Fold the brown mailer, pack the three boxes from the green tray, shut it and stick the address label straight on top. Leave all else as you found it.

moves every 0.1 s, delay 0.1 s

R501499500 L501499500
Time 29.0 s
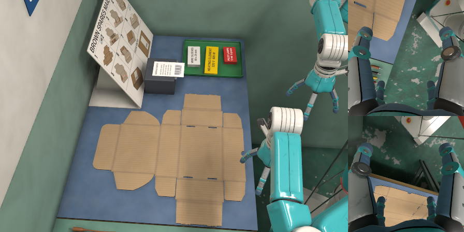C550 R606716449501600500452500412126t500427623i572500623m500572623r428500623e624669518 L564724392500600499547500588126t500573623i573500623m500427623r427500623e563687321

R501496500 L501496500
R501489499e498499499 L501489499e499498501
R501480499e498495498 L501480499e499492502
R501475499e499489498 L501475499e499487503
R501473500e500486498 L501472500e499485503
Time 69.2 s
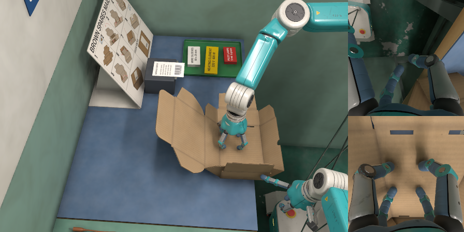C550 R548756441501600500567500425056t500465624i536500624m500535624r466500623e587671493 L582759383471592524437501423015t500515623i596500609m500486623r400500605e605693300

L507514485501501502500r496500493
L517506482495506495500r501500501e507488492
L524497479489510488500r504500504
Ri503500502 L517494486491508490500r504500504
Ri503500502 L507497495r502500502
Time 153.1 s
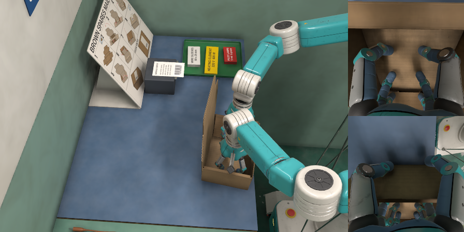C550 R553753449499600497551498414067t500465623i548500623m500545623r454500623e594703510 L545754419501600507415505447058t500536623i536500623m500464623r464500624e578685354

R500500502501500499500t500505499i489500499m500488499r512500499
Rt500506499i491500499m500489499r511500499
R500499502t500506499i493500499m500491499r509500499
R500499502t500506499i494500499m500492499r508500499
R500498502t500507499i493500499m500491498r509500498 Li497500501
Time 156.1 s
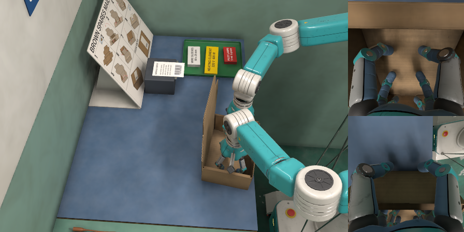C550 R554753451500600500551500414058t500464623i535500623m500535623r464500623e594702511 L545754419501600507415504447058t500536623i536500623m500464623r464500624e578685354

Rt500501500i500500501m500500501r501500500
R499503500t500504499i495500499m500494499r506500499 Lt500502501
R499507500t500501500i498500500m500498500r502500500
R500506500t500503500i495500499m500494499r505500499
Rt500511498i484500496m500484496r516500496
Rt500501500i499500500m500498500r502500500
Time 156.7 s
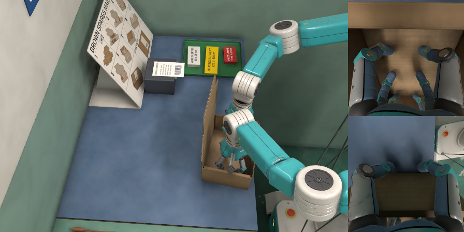C550 R554755451500600500551500414052t500466623i533500623m500532623r468500623e594703511 L545754419501600507415505447058t500536623i536500623m500464623r464500624e578685354

Rt500507499i490500498m500490498r510500498
Rt500498501i504500502m500505502r495500502
R499498500t500500501i501500501m500502501r499500501
Rt500500501i501500501m500500501r500500501
Rt500506499i492500498m500491498r509500498
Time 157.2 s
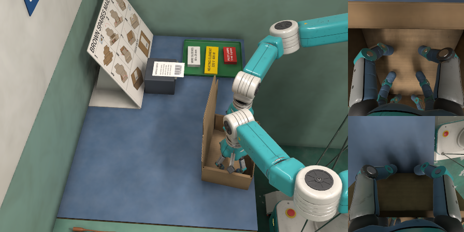C550 R554755451500600500551500414043t500471623i527500622m500527623r473500622e594703511 L545754419501600507415505447058t500536623i536500623m500464623r464500624e578685354

Rt500501500i499500500m500499500r501500500
Rt500506498i492500497m500492497r508500497
R500499500t500499500i502500501m500501501r499500501
Rt500506498i492500497m500491497r508500497
Rt500498501i503500502m500504502r496500502
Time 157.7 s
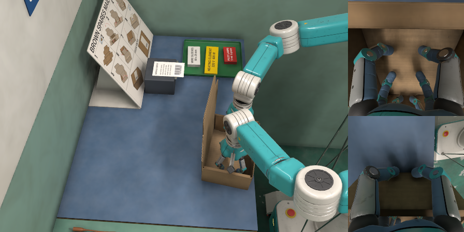C550 R554755451500600500551500414028t500477621i520500621m500519621r481500621e594703511 L545754419501600507415505447058t500536623i536500623m500464623r464500624e578685354

Rt500502500i498500500m500498500r502500500
Rt500508497i488500496m500488495r512500495
R499499500t500519490i474500485m500473484r527500484
Rt500521488i471500481m500471480r529500480 Lt500503501i496500500
Rt500515492m500476484r524500484
R499497500t500515491i472500480m500476482r524500482
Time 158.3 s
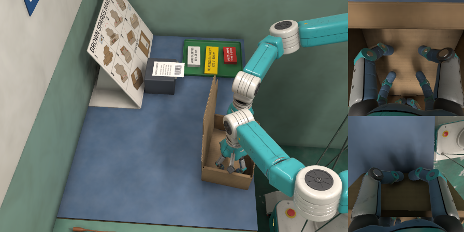C550 R554755451500600500551500414011t500486618i515500620m500511618r489500618e594703511 L545754419501600507415504447058t500536623i536500623m500464623r464500624e578685354

hold
Ri472500479m500476481
R500497500
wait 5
R499497501
hold
hold
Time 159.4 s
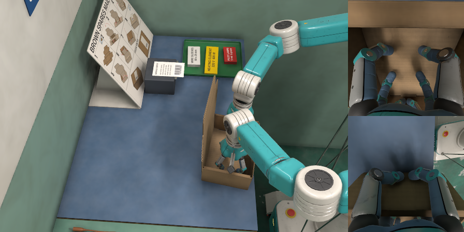C550 R554754451500600500552500414011t500486618i515500620m500511618r489500618e594703511 L545754419501600507415504447058t500536623i536500623m500464623r464500624e578685353

hold
Rt500510494i478500485m500482487r518500487
Rt500505497i485500491m500488493r511500493
Rt500502499i490500494m500493496r507500496
Rt500500501i493500496m500496498r504500498
Rt500499501i496500498m500499499r501500499
Rt500498501i498500499m500501500r499500500
Ri499500499m500501500r499500500 Lt500503500
Rt500498500i501500500m500501500r499500500
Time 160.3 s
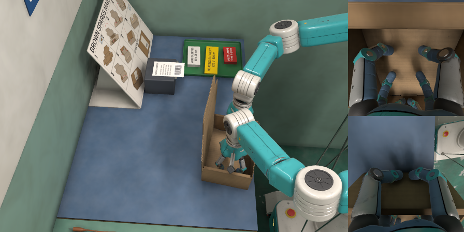C550 R554754452500600500551500414016t500483620i516500620m500513620r487500619e594703511 L545754419501600507415504447058t500536623i536500623m500464623r464500624e578685353

Rt500498501i499500500r499500501
Rt500502500i494500498m500495499r505500499
R500501500t500505498i491500496m500492497r508500497
R500503500t500505498i491500496 Lt500502501
R500505500t500504499i491500497m500493497r508500497
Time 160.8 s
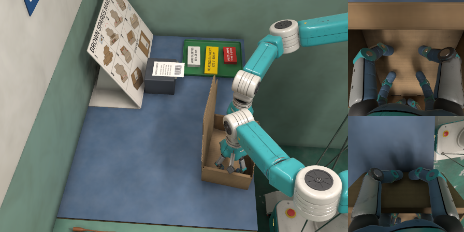C550 R554754452500600500551500414013t500484620i515500620m500512619r488500620e594703511 L545754419501600507415505447059t500536623i536500623m500464623r464500624e578685354

R500506500r507500497
Ri491500496 L501508500502500499500
hold
Lt500502501
Ri491500496 Li497500501
Rt500502499i494500498m500496498r504500498 Lt500502502
Rt500501500i499500500m500499500r501500500
Rt500499500i501500500m500501500r499500500
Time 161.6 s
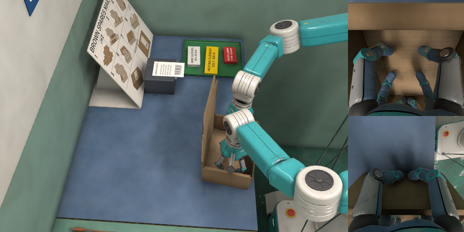C550 R554754452500600500551500414013t500485620i515500620m500511619r489500620e594703511 L545754419501600507415505447058t500536623i536500623m500464623r464500624e578685353

Rt500497500i503500500m500502500r498500500
Rt500496500i503500500m500504500r496500500
Rt500494501i506500501m500508501r492500501 Lt500502501
Rt500494501i508500501m500512502r489500502
Rt500494502i507500502m500511503r489500503
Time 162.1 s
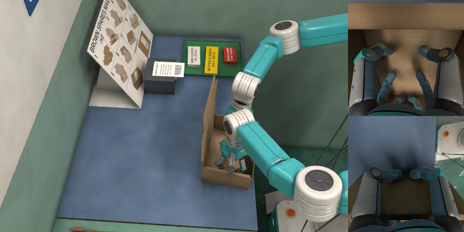C550 R554756452500600500551500414024t500479621i520500621m500517620r483500620e595704511 L545754419501600507415504447058t500536624i536500623m500464623r464500624e578685353

Rr493500502
Rt500497501i503500501
Rt500498501 Lt500502500
hold
hold
hold
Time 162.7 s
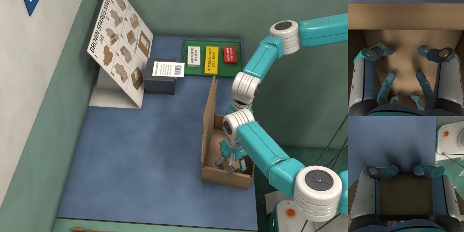C550 R554756452500600500551500414039t500473623i526500623m500526623r474500623e595704511 L545754419501600507415505447058t500536623i536500623m500464623r464500624e578685353

hold
hold
R500501500
hold
Lt500502501
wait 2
R499494499
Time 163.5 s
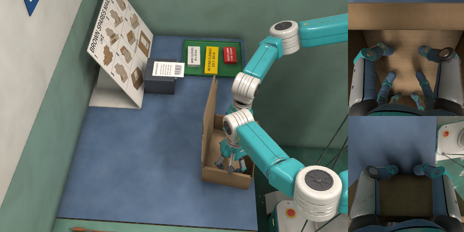C550 R554756452500600500551500414039t500473623i526500623m500526623r474500623e595704511 L545754419501600507415505447058t500536623i536500623m500464623r464500624e578685353

R499486499
R500474500
R500465501 L501508500
R499463503 L501504500e500500498
R499468505 L501500500
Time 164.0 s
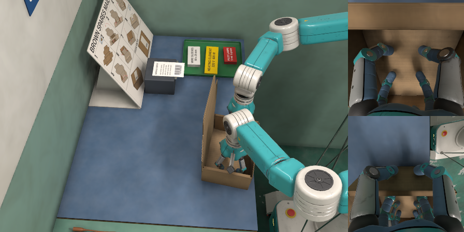C550 R554744452500600500551500414039t500473623i526500623m500526623r474500623e593697512 L545754419501600507415505447058t500536623i536500623m500464623r464500624e578684353

R499476510 L499497503501500502500i498500500
R500484514e500486513 L497495506501500505500
R500496510e500489510 L496495508501500508500t500499500
R501507504e501496506 L495496509501500509500i501500499
R501510500 L494497510500500509500i502500499
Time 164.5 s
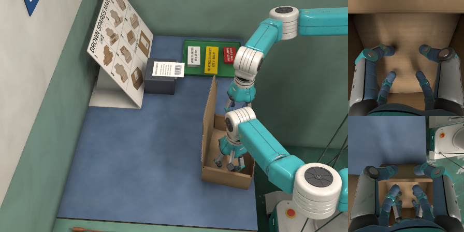C550 R553736456500600500551500414039t500473623i526500623m500526623r474500623e592692517 L543753422493599508415498448059t500537624i534500623m500464623r464500624e578682354

R501509500 L494497511499500509500t500499499i502500500
R501508500 L495497511499500509500
R501509501m500501501r499500501 L494498509500500509500
R501510501 L495499507500500508500
R501511501m500501502 L497499506500500505500
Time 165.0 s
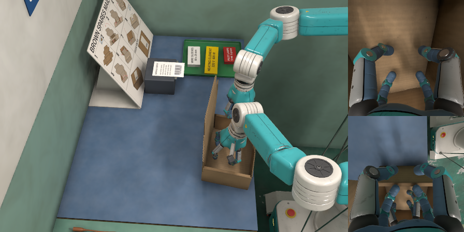C550 R553739456499600499551500414039t500473623i526500623m500526622r474500622e593693517 L539752427477597507416484448058t500536623i536500623m500464623r464500624e578681359

L498499504
Rm500502503r498500502 L498499501500500501500
hold
hold
Rm500503503
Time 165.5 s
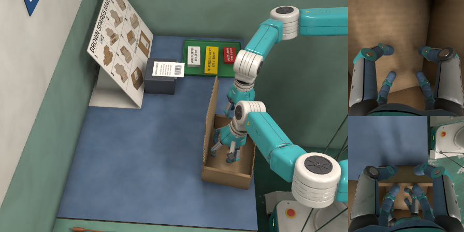C550 R553739456499600498551499414039t500473623i526500623m500526622r474500622e593693517 L538752428473596507417480448058t500536623i536500623m500464623r464500624e578681359

Rr497500502
L499500500
Rm500503504r497500503
Rm500504504 L499500500
Rr496500503
Rr496500502
R501510502m500505503
R501503502r495500502 L499500500
R501493503t500497500i504500500m500509502r491500501 L497500501
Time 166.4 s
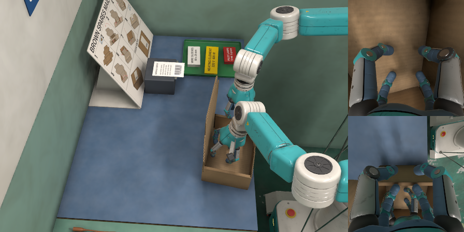C550 R553738456500600499551499414039t500473623i526500623m500526624r474500624e593693517 L538752428473596507417480448058t500536623i536500623m500464623r464500624e578681360

R503482510t500488500i512500501m500520501r481500500 L496499501
R505474521501499500500t500480500i520500500m500524498r479500498 L495498501
R504475534t500480500i521500500r482500498 L493498501500497500500
R499481543500498500500m500510498r490500499e511483534 L491499500500493500500
R494491550500497500500m500503499e514482536 L488499498500489500500
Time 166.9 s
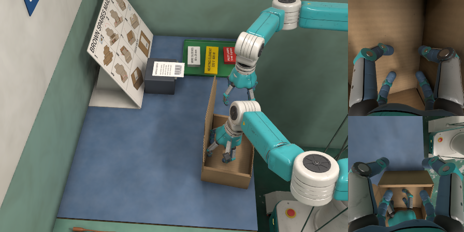C550 R554728470500600500552500415086t500451623i548500623m500551624r451500623e595686528 L534753428473596506420481444058t500536623i536500623m500464623r465500624e578682362

R490498553500497500500i503500500e517488534 L486499497500488500500
R489501554500497500500 L486499499500492500500
R489502555501497500500 L487499500
R488502555500497500500 L490499500
R488502555500497500500 L495497500t500496500i496500500m500504500r505500499
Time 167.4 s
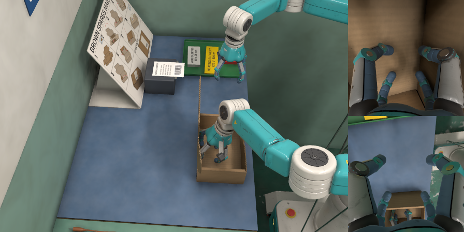C550 R547729500500600500557499418088t500449623i551500623m500551623r449500623e605683544 L526752428473596503427481435058t500536623i536500623m500464623r465500624e578683367

R489501555 L505487498t500489500i488500500m500512500r511500499
R489502554501497500500 L514474496t500493500i493500500m500507500r506500500
R489501554500497501500 L515460492t500493498i488500497m500512497r512500497e497472482
R489502554500497501500 L512454488501500500500t500498500i497500500m500503500r502500500
R490508548501497500500 L513464479508501496500t500495498i491500497m500508497r508500497
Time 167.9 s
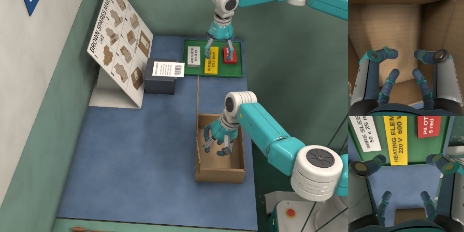C550 R541730527500600499561499421088t500449623i551500623m500551623r449500623e610681550 L531740425472596503427481435037t500526622i525500622m500475622r476500622e577676361

R492516538501498500500 L515479469516502491500t500485494i479500490m500521490r520500490
R495520520 L517491461523503488500t500500501i499500500m500501500r501500500
R499520507 L519498459526504487500t500494498i490500496m500510496r510500496
R501513501 L520501458528504487500t500507504i512500506m500489506r489500506
L519501459527504487500
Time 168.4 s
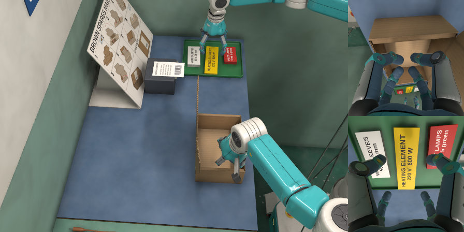C550 R538740541501600500563500422088t500449623i551500623m500551623r449500623e610685550 L540732408491592539423518438018t500518620i513500619m500486618r486500618e582676330

L515500467522503490500e526520459
L511499478515502493500
L506499489508502497500
L502500496502501499500
hold
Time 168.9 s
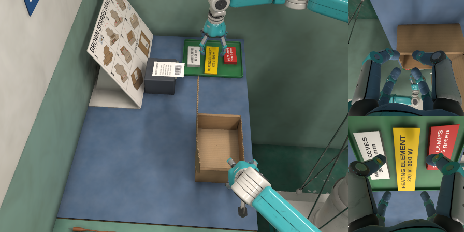C550 R538740541500600500563500422088t500449623i551500623m500551623r449500623e610685550 L546733395504576564425545451034t500524623i524500623m500477623r477500623e595686309

hold
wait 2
R501498499
R502498499 L502498501
hold
L502499500
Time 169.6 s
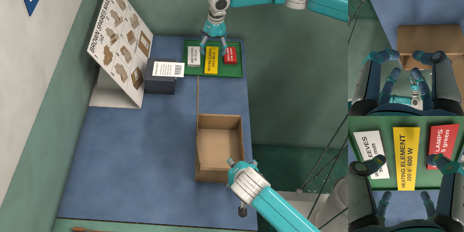C550 R539740541500600500563500422088t500449623i551500623m500551623r449500623e610685550 L546733396505577564425545451034t500524623i524500623m500477623r477500623e594686309

hold
hold
R501512499
R501526498
R501529497500501500500
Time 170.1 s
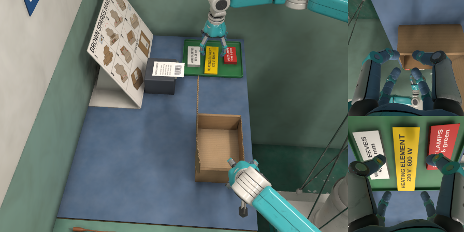C550 R539742541500600500563500422088t500449623i551500623m500551623r449500623e610686550 L547733396505577564425545451034t500524623i524500623m500477623r477500623e594686309

R501522498
R502517499
R501512500
R501508500
R501504500t500504500i496500500m500496500r504500500
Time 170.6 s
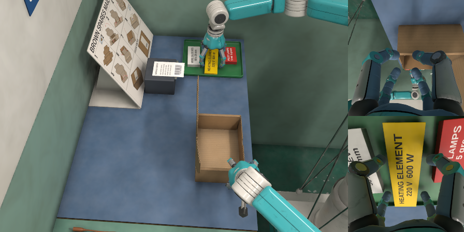C550 R539755540500600500562500422088t500449623i551500623m500551623r449500623e610693548 L547733396505577564425545451034t500524623i524500623m500477623r477500623e594686309

Rt500512500i488500500m500488500r511500500
Ri488500500m500488500r512500500
Rt500510500i488500500m500488500r512500500
Rt500500499i497500499m500498499r503500499
Rt500505498i490500498m500491498r509500498
Rt500510498i483500497m500484497r515500497
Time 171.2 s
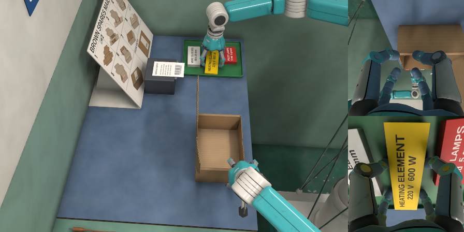C550 R539756540500600500562500422071t500458623i543500623m500543623r457500623e610693548 L546733396505577564425545451034t500524623i524500623m500477623r477500623e594686309

Rt500511498r516500497
hold
R500494500
R500488500
R501473500e500485505
R502462500
R501471500
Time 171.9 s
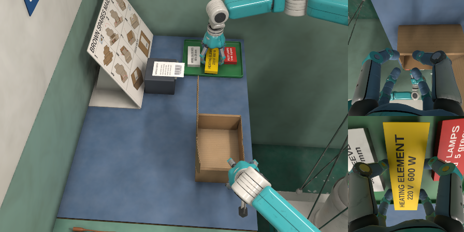C550 R539751540500600500562500422069t500459623i542500623m500541623r459500623e610690549 L546733396505577564425545451034t500524623i524500623m500477623r477500623e594686309

hold
hold
hold
R503483493
R505468484
